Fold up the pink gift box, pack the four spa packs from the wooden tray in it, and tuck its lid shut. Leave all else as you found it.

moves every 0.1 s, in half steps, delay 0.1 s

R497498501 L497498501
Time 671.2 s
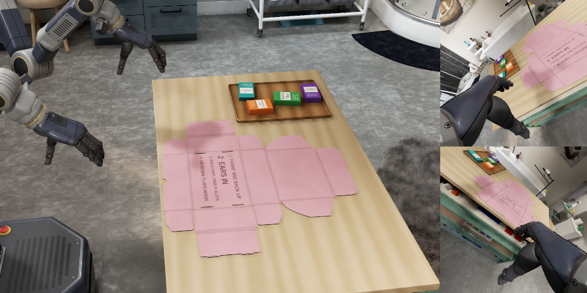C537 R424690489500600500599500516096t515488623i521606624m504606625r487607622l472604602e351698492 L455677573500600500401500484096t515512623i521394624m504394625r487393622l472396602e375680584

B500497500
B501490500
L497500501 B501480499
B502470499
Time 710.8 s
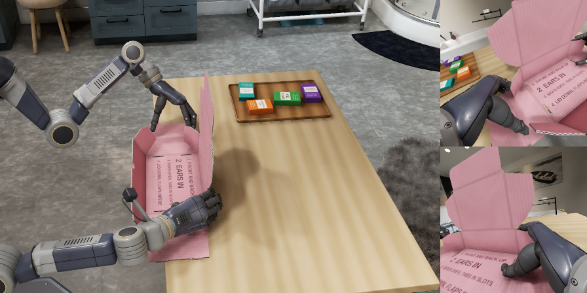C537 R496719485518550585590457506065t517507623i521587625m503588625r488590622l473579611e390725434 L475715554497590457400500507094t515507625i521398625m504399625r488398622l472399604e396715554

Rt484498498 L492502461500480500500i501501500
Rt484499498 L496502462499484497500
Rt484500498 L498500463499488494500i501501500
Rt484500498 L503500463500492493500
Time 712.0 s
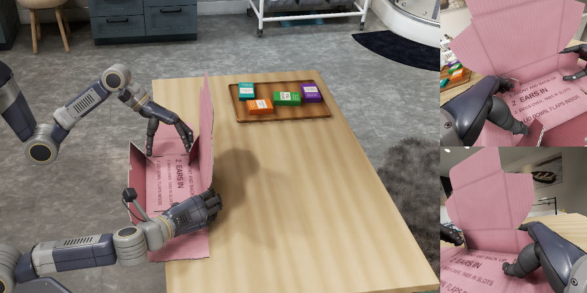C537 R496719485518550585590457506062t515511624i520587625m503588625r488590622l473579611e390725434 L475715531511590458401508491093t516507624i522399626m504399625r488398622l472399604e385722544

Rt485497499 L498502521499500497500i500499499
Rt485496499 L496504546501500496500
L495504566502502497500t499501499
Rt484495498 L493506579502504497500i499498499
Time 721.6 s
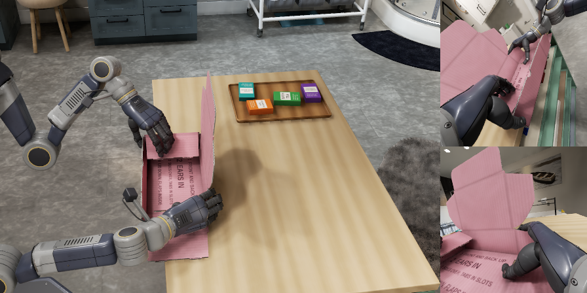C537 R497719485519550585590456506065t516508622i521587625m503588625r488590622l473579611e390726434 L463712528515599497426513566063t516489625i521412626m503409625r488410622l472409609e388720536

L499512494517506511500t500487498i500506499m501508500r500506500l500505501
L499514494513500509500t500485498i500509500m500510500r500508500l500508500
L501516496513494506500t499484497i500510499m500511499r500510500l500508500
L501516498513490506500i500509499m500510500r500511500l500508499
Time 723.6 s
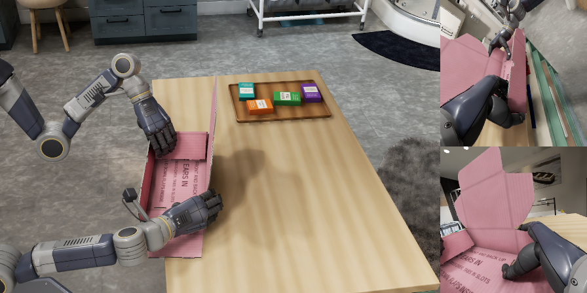C537 R497719485519549585590456505065t516507622i521587625m503588625r488590622l473579611e389726434 L467718536518598506453503588043t517483625i521425626m504426626r487422622l473423609e394717541

hold
L506500502498502499500t497492498i500501499m500502499r500501500l500501500
L519504503500516500500t498480496i500507499m500505499r500502500
L534508506501530498500t498477495i500508498m500506498r500503500l500502500
Ri499499501 L543508507501536498500t500480496i500507499
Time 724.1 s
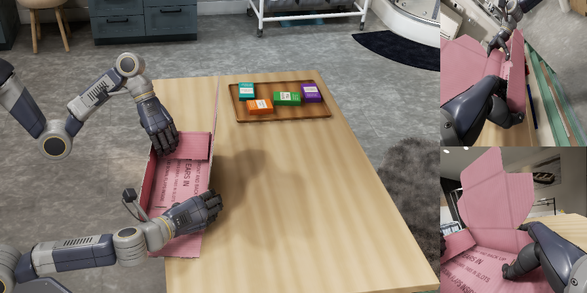C537 R497719485520549585590456505065t515508622i521587625m503588625r488590622l473579611e389726434 L469718537518598505460502592037t517481624i521429625m504428625r487423622l473424609e396716542

L546508504500536500500t500479495i500505499m500505499r500503499e547464512
L545510501500534500500t499479495m500505499r500503499l500501500e544462510
Rt486489498i501496500 L544512498500532500500t496477494i500503499
Rt487489498i501495500 L543514497500526500500t494476494i500503499r500502500l500502500
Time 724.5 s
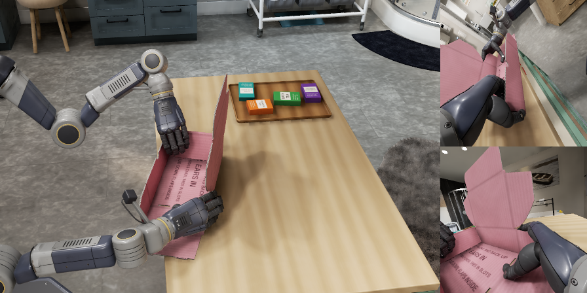C537 R497719483521549585590456503066t514508622i519590625m503588625r488590622l473579611e389726434 L477719538517598502484500599030t522478624i520435624m504433624r488427621l473426609e406708545

Rt488488498i501495500 L541518496500522500500t492474493
Ri501494501 L535518494498518499500t495474493i500503500m500503500r500502500
Rt489488498 L530516494499514497500t494473493i500503500r500502500l500501500
Ri502492501 L523514494t494473492i500503499m500503499r500502500l500501500
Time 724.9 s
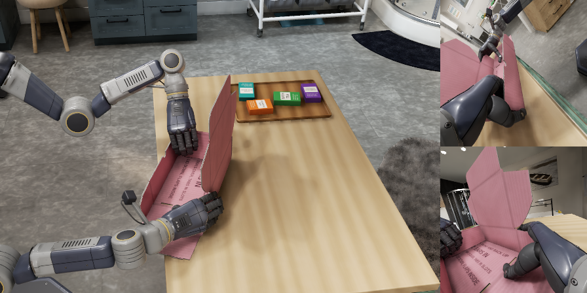C537 R497719483522549585590456502065t514509622i520590625m503588625r488590622l473579611e389726434 L484720539516599501497499600027t525477624i520437623m504434624r488429621l473427609e413701548

Rt490487498i502491500 L518514495t493472492i500503499r500502500
Ri502490500 L513514494497504498500t493472491i500503499r500502500l500502500
L513512494t493472491i500503499m500503499r500502500
Rt490488498i502489500 L513512494t493472491i500504499r500502500
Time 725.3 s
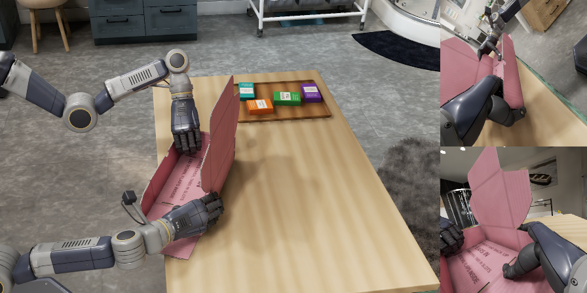C537 R497719482522549584590456502066t514508622i520591625m503588625r488590622l473579611e389726434 L486721540515599502500498600022t526474623i520439623m504435623r488432621l473429609e415698549

Ri502488500 L513512494t493472491r500503500l500502500
Rt490488498 Lt493472490m500503499
Rt490488498i502487500 L511512495t493471490i500505499m500504499r500503499
Rt491488498 L512512496t493471489r500504499l500502500
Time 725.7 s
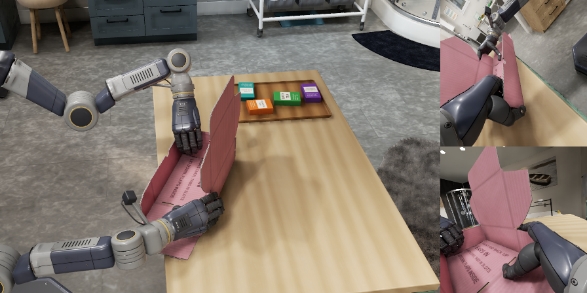C537 R498719482522549584590456502066t515508622i520590625m503588625r488590622l473579611e389726434 L486721541515599502500498600020t527472623i520440623m504435623r488433621l473431609e415697550

Ri502486500 Lt493470488i500506498
L509512497
Ri501485500
L509512497
Ri501485500 L508512498
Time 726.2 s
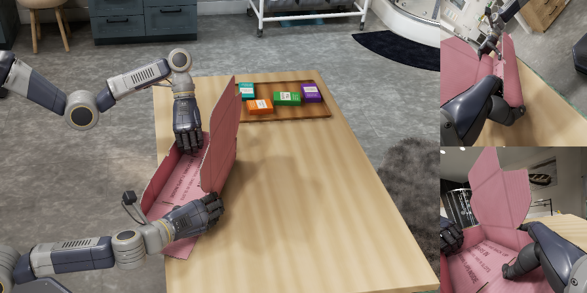C537 R498719482522549584590456502067t515507622i521590625m503588625r488590622l473579611e389726434 L487721541515599502501498600019t527471623i520440623m504434624r487432621l473432609e416697550

Ri501484500
hold
Ri501484500
Ri501484500 L507512497
Ri501483500
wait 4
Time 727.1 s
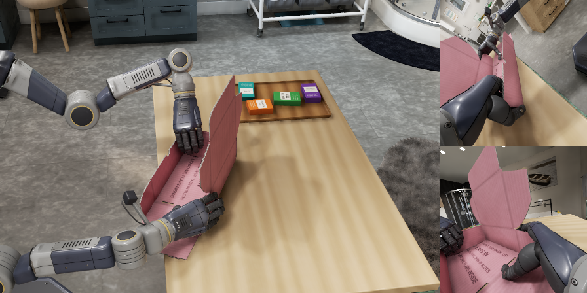C537 R498719482523549584590456502067t516506622i521588625m503588625r488590622l473579611e389726434 L487721542516599501501498600018t527471622i520440623m504434624r487432621l473432609e416697551

Ri501483499
Ri501482499
hold
hold
hold
Ri501482499
hold
hold
hold
Ri501481499
hold
hold
hold
Rt489490498
hold
hold
hold
hold
Ri500480498
hold
hold
L506512494
Ri501481499
hold
Rt489491498
hold
hold
hold
hold
hold
hold
hold
hold
hold
Rt488491498
hold
Ri501480499
hold
hold
hold
hold
hold
Ri501480498
hold
L507512493
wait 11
Ri501481499
hold
hold
Ri501481498
Rt487491498
hold
hold
hold
hold
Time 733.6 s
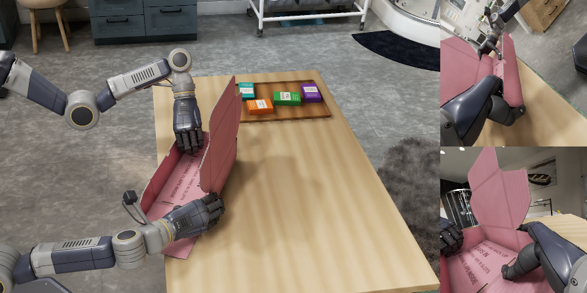C537 R498719482522549584590456502067t515506623i520587625m503588625r488590622l473579611e389726434 L487721542516599501501498600018t527471622i520440622m504435624r487432621l473432609e416697551

hold
hold
hold
hold
L508512491
hold
hold
Ri500481499
hold
hold
Ri501481499
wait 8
L507512490
hold
Ri502481499 Lt493471489
hold
hold
hold
hold
hold
hold
hold
Ri501480498
hold
hold
hold
hold
hold
L507510490
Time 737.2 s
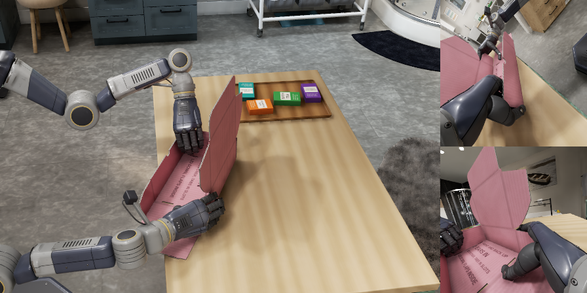C537 R498719482522549584590456501067t516505623i521587625m503588625r488590622l473579611e389726434 L487721541516599501500498600018t527471623i520440622m504435624r487433621l473432609e416697550

Ri500481499
hold
hold
hold
hold
hold
hold
Ri501482499 L508510488
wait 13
Ri502482498
hold
hold
hold
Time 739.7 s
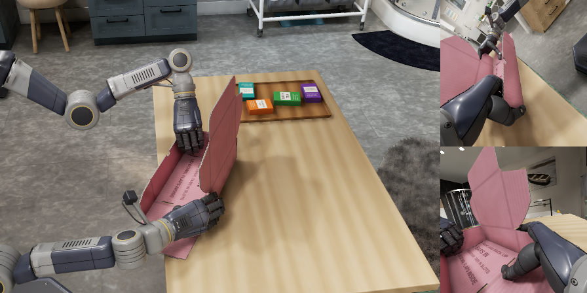C537 R498719482522549584590456501067t516505623i521587625m503588625r488590622l473579611e389726434 L487721541515599501500498600018t527471623i520441622m504435624r487433621l473433609e416697550

R486520532i501483499 L504506493498500499500
R486516532 L502504497500500500500
R486512529 L499504497500498500500
R486508529t487492497 L494504494498496499500
L487504491498494499500t493469487i501507498m500507498l500501500
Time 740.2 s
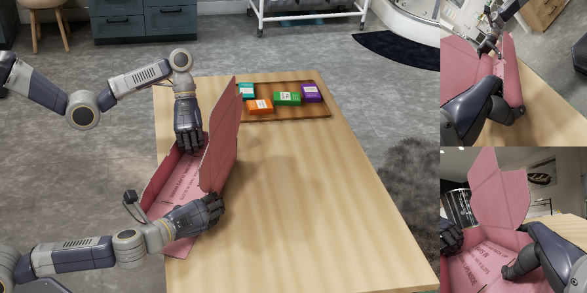C537 R498719482522549584590457502068t515504623i521585625m503588625r488590622l473579611e389726434 L487721542514599503500497600017t527470623i520441622m504435624r487433621l473433609e416697550

Ri500487499 L479500489499492497500t493476489i501508498m500508498r500503500
Ri500488499 L471500486499488497500l500501500
Ri500489499 L464500481499486497500t493476490r500503500l500501500
Rt490496499i501491500 L461500479499484497500r501503499
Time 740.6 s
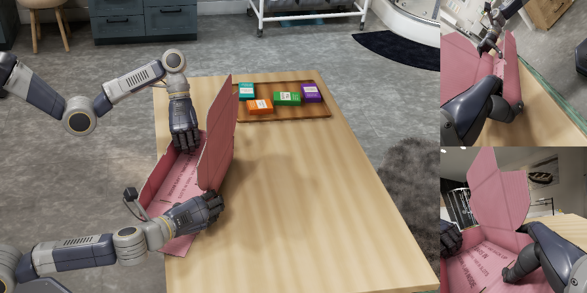C537 R498718484520550584590457504069t513501621i520582625m503588625r488590622l473579611e389726434 L483721542514599503492498600003t528461620i520446622m504440623r487436621l473433609e412702549

Rt492496499i501494500 L459500478499482497500t492476489r501504499l500501500
Ri501496500 L456500476499482497500
Rt494496499i501497499 L455500473501482498500
Rt496496500i501499500 L457500471501482498500
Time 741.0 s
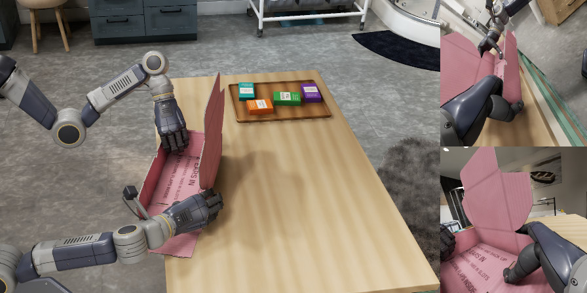C537 R497718485519551584590457506068t510501621i521580626m503588625r488590622l473579611e390725434 L474721539514599505478498598001t528460621i520446621m504441623r488438621l473434609e404710545

Rt498497500i501500500 L460502474499482497500
Rt500497500i500501500 L463502476499484497500t492475488i500507497m501507498l499501500
Rt501496501i499502500 L466500475501486498500
Rt502496501i499503500 L471500479501490498500
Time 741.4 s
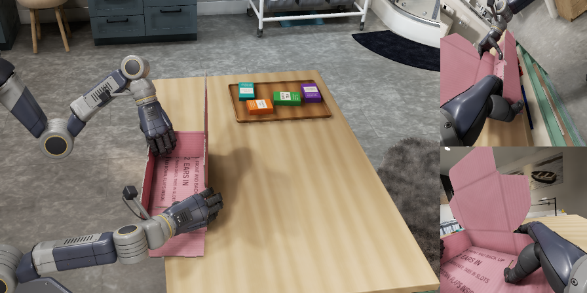C537 R497718484518551584590457507067t509503621i522581626m503588625r488590622l473579611e390725434 L465721536513599506463499593000t529459621i520447621m504442623r488438621l473435609e396716542

Rt502496501i499503500 L477500480501492498500l500502500
Rt503496500i499503500 L485500483502496497500
R494516513t503496500i499503499 L490500486502500497500
Rt504496501
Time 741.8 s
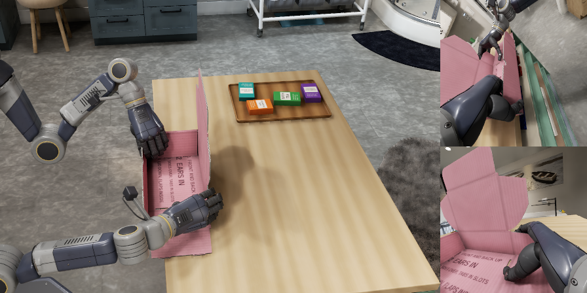C537 R497718484518551584590456507068t511504622i521586625m503588625r488590622l473579611e390725434 L460721534512599508455498589000t529459620i520447621m505443623r488439620l472437609e390719541

Rt504496501i500501500 Lr500502500l500502500
Rt505497501
Rt505497500
R494512513t506497500i500498500 L499500490501504498500t491475488i500508497m500506498r500502499l500501500
R495504508t506498501 L502500494501502498500
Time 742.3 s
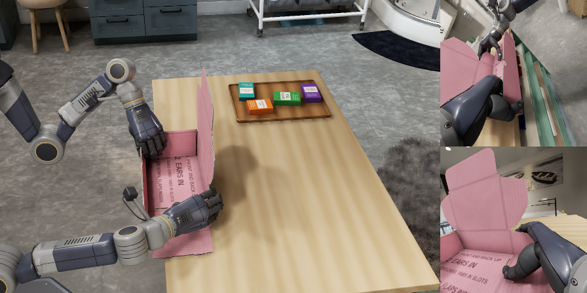C537 R497718484518552584590456507068t513505623i520589625m503588625r488590622l473579611e390725434 L460721533511599508454498589000t529458620i520447621m505443623r488440621l473439609e390719541

R496494502500500500500t507499501 L502500497500500500500
R499488497500502500500t501502501 L501500503t491480491i501508497l500502500
R500490500t498502501 Lt491479489m500507497
R499496509501500503500t497502501 Lt491477488i500509496m500508497
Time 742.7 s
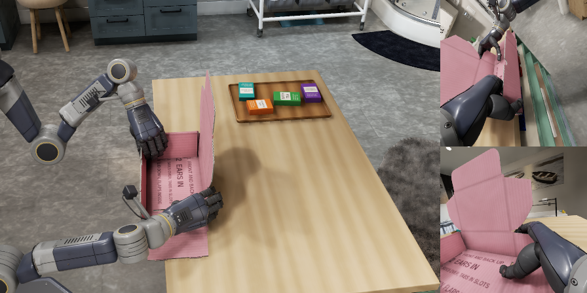C537 R497717484518552584590457507069t519504624i520587625m503589625r488590622l473579611e390725434 L460721533511599507454499589000t529456620i520447622m505443624r488439621l472438609e391719541

R497500515 Lt490483493i500507498m500506498r500501500
R497504519501500503500 Ll500503499
R496508521 Lt491479490i501508497m500507498r500502500
R498510518499498502500 Lt491476487i500510495m500507497
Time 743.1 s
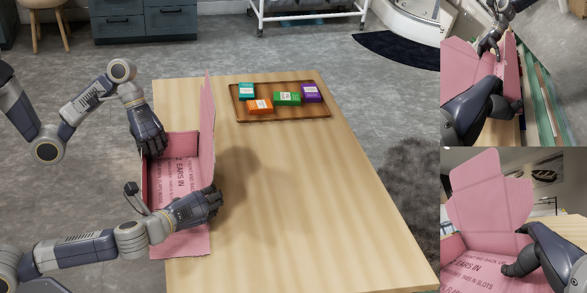C537 R497717487517552584591458507067t516506625i520587625m503589625r488590622l473579611e391725434 L460721533511599507454499589000t529456621i520447623m505443624r488439621l472439609e391719541

R497512515i501500501l501500500 Lm500507497r500503499
R495516511500498500500 Lt491475487i500510496m500508497
R495522508501500498500
R496526507i501498500
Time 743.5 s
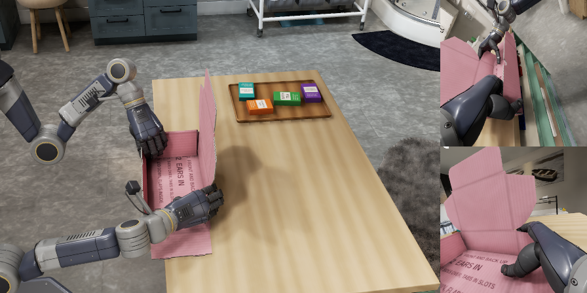C537 R497718488517551584591458507067t516506625i520589625m503589625r488590622l473579611e391725434 L460721533511599507454499589000t529455620i519447622m504444624r488440621l472440609e390719541

R496528507500498500500l499500500
R496526507i500497500
Rt495498500i499496500 Lt491477488i501511495m500509496
Rt494497500i498495500
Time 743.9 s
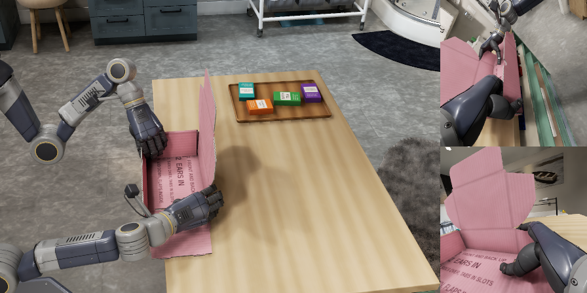C537 R497720488518551584590456507066t520508625i523590625m503589625r488590622l473579611e391725435 L460721533511599507454499589000t529455620i519447622m504444624r488440621l472440609e391719541

Rt492497500i498494501
Rt492496500i498495501
Rt491496500i498494501
Rt490496499 Lt494482492i501508497m501506498
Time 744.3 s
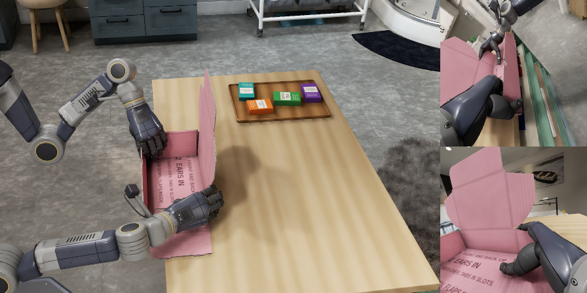C537 R497720488518551584590457507066t519508625i521588625m503589625r488590622l473579611e391725434 L460721533511599507454499589000t530455620i519447622m504445624r488441620l472440609e391719541

Rt489495499i497493500 Lt497494498i501503499m500502499r500501500l500501500
Rt489495499 Lt500501500i500499500m500499500r500499500l500499500
Rt488495499 Lt499502500i500498500m500497500r500498500l500498500
Rt487495499 Lt499503500i499497500m500496500r500496500l500497500
Ri499495501 Lt498504500i499495500m500495500r500495500l500495500
Rt486494498 Lt492518503i500482502m500486500r500486501l499488500
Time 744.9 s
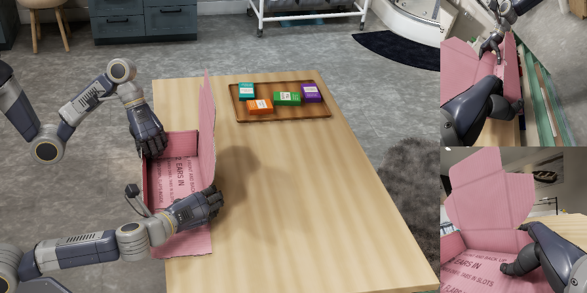C537 R497719488518551584590457507065t519508625i520587625m503589625r488590622l473579611e391725435 L460721533511599507454499589000t531457620i518445622m504441624r488437620l472437609e391719541

Lt488533504i501474503m500480501r500481501l499484501
Rt485494498 Lt485540502i502463501m501474500r500484501l500480500
Rt484493498 Lt484534498i504469498m501477499r500489500l501486500
Lt493511499i503488499m501486499r500494500
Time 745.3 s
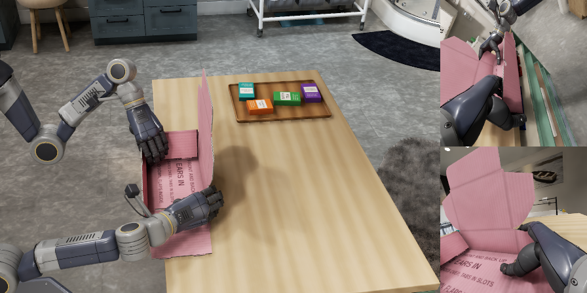C537 R497719488518550584590457506065t518507625i520587625m503589625r488590622l473579611e391725435 L460721533511599507454499589076t514499624i520405624m504412624r488417622l472414610e391719541

Rt483493498r500499500 Lt500495501i501507501m500500501r500496500
Lt504489502i499513502m499507501
Rt482493498
Li500504500
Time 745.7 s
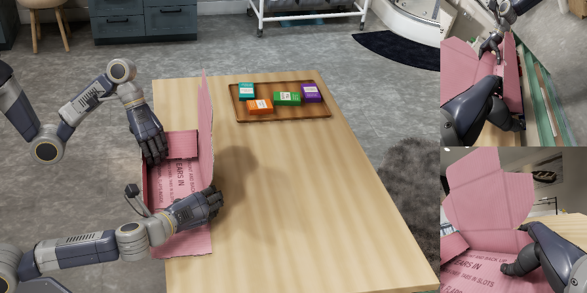C537 R497719488518550585590457506065t518507625i520586625m503589625r488589622l473579611e391725435 L460721533511599507454499589067t515494624i521412625m504412625r488413622l472412609e391719541

Rt482492497 Lm500501500r499500500
Rt481492497
Ri500497500r500501500 Lr499501500
Rt481491496 Lr500501500
Rt480491496
L501498503r500502500
Lr500502500
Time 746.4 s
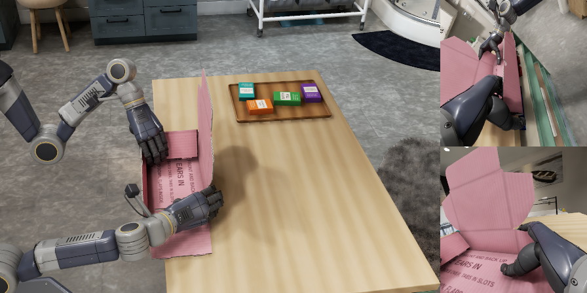C537 R497719488518550585590457506065t517507625i521586625m503589625r488590622l473579611e391725435 L460721533511599507454498589063t515492625i521415625m504414625r487413622l472412609e391719541

Rt479491496i499498500 L501498503
L499498504
L498496506499502497500
Rt479491496i499498501 L497496508r501502500
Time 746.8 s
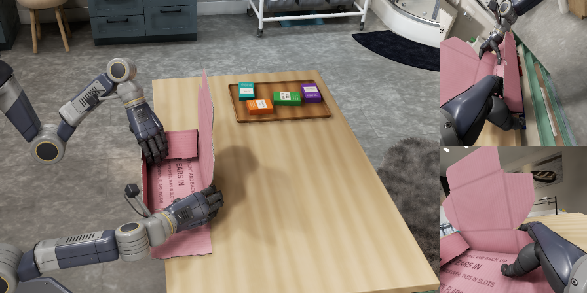C537 R497719488518550585590457506065t517507624i521586625m503589625r488590622l473579611e390725435 L460721533511599507454498589063t515492625i521415625m504414625r487413622l472412609e391719541

Rt479492496 L497496508
L499496509499502497500
Rt479493496 L499496509r500502500
Rt479494496 L501496510499500497500m500501500
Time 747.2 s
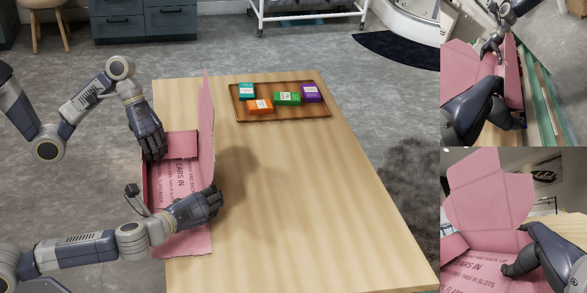C537 R497719488518550585590457506067t517507624i520588626m503589625r488590622l473579611e390725435 L460720535513599507456500590063t515492625i521415625m504414625r488414622l472412609e391719541

Ri500496500 L502494508499500497500
Rt479495496i500495500 L503496507499502497500
Rt479496496 L504496508499502497500r499502500
L510498507
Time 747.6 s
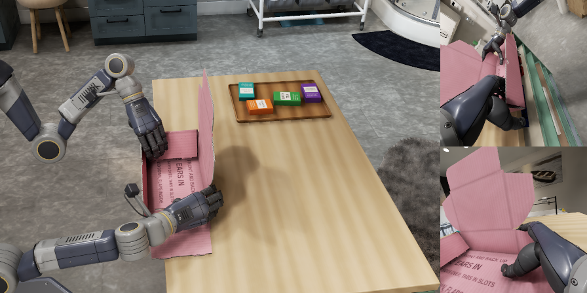C537 R497719488518550585590457506066t516507624i521587625m503589625r488590622l473579611e390725435 L460719536515599506457501590063t515492625i521415625m504414625r488414622l472412609e391719542

Rt479497496 L516498505498500499500
Rt480498496 L523500505498500499500r500501500
L527500503499500497500e513492494
Rt479498496 L525500502499498497500
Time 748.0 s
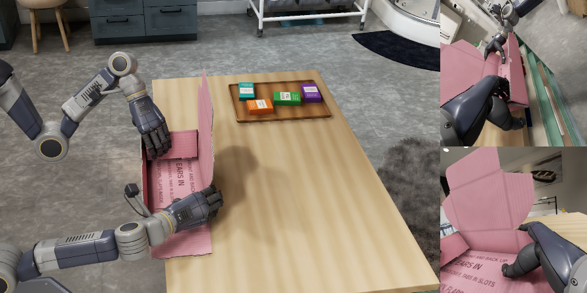C537 R497719488518550585590458506065t515508623i521587625m503589625r488590622l473579611e390725435 L463718538517598505457502590063t515492625i521415625m504414625r487415622l472412609e394718542

L521500502
Rt482496497
Rt483495497 L504500501
Rt485495498
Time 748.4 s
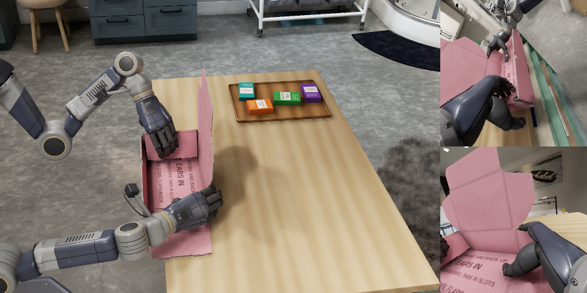C537 R497719488518550585590458506063t515509623i521587625m503589625r488590622l473579611e390725435 L467718538518598505457503590063t515492625i521415625m504414625r488415622l472412609e396716542

Rt487495498i499497500 Lr499500500
L500502500500502500500t500497500i500505500m500504500r500501500l500503500
R497524508t488495499 L503502499500504500500t500496500i500506500m500505500r500501500l500504500
Rt489495499 L507504500500508500500t500496500i500505500m501500500r501500500l500504500
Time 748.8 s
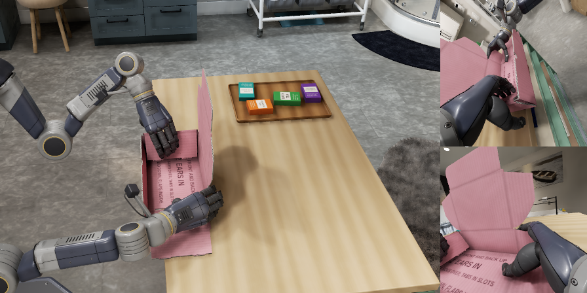C537 R497719488518550584590457506064t516509623i521587625m503589625r488590622l473579611e391725435 L468718537518598505458503591057t515490625i521419625m504417625r487415622l473415610e396716542

Rt490495499r500499500 L509506501500510500500t500496500i500505500m500498500l500503500
Rt489495499i499498501 L510506499502512501500t500496500i500501500l500503500
Rt491495499 L513506499503514499500t500496500i500499500l500503500
Rt491496499 L514506500501514498500t499496500r499500500l500503500
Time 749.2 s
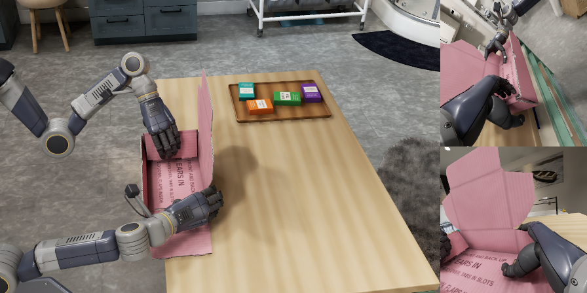C537 R497720488518551584590457507064t517509623i521588625m503589625r488589622l473579611e391725435 L470719537518598504465502594053t516486625i521421625m504415625r488415622l473419610e398715542

L516506501502514501500t499496500l500503500
Ri499495500 L518506502501516503500t500496500l500503500
Rt491497500r500501500 L527508506501518503500t500496500l500503500
Rt491498500 L533510508502520501500t500496500l500503500
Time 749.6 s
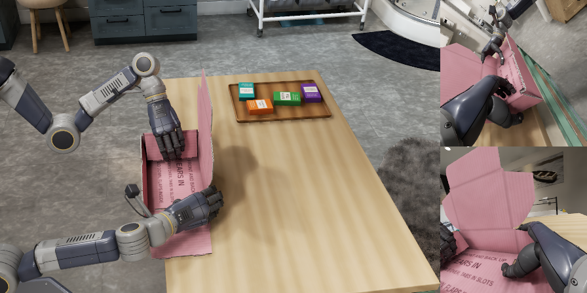C537 R497720488518551584590457507064t517509623i521587625m503589625r488589622l473579611e391725435 L475721537518598503478501598049t515481625i521419625m504415625r487415622l473423610e403711545

L531508508502516501500t500496500l500503500
Rt491498500 L523506508502510501500t500496500l500503500
L514504507t500496500i500501500l500504500
L509502508t500496500
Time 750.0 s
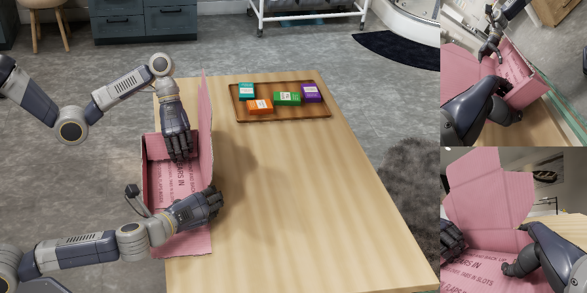C537 R497720488518551584590457507063t517510623i521587625m503589625r488590622l473579611e391725434 L480722538517599502487500599045t515476625i521418625m504415625r487415622l473427610e407707547

Rt490497500 L506500509t500496500i500501500l500504500
Ri498496501 L504500508t500496500l500499500
Rt490496500 L504500508t500496500i499500500
L502500508t500496500
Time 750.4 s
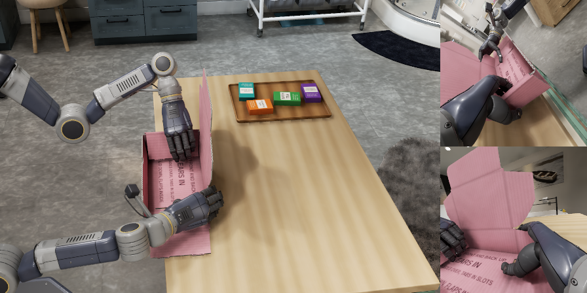C537 R497720488518551584590457507063t517510624i520588625m503589625r488590622l473579611e391725435 L481722540517599502487500599041t515472625i522417625m504415625r487415622l473427610e408706547

Rt489495499 L502500508t500496499l499499500
Rt489494499i499495500 Lt500496499i500501500l499499500
L501500506i500501500
Rt488493499i500496500 Lt499503500l500493500
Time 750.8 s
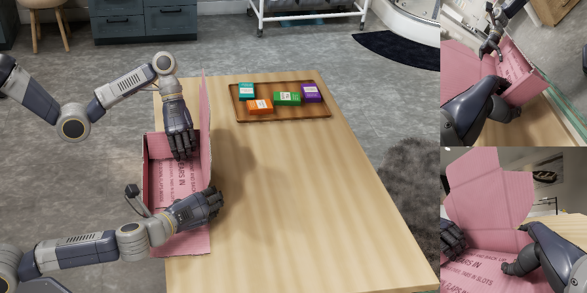C537 R497720488518551584590457507062t518510624i520586625m503589625r488590622l473579611e391725435 L481722541517599502487500599038t516468624i521416625m504414625r487415622l473425610e409705548

Lt501490497i500508500m500504500r500502500
Rt488492499i500497500 L501500503t502477491i499516499m500508499r501504500
Rt487491499 L499500504t504469485i499521497m500510498r501505500l500500499
Ri499498500 Lr500505500
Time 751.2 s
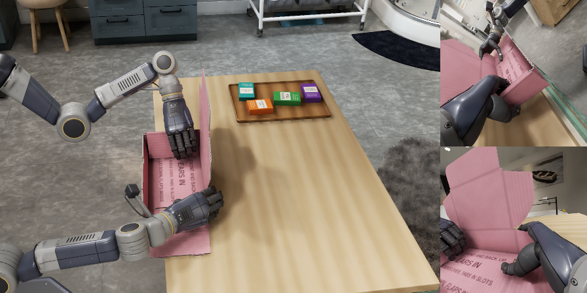C537 R497720488518551584590457507062t517510625i521585625m503589625r488590622l473579611e391725435 L481722542517598503486500599021t516460622i520426625m504422624r488419622l473419609e409705548

Rt487490499 Lt503473486i500514497m500507499r500505500l500501500
L499500494t502474487r500505499l500503500
Rt486489498i500499500 Li500514497r500505499
L499500494t503473487i500515497m500504500r500504500
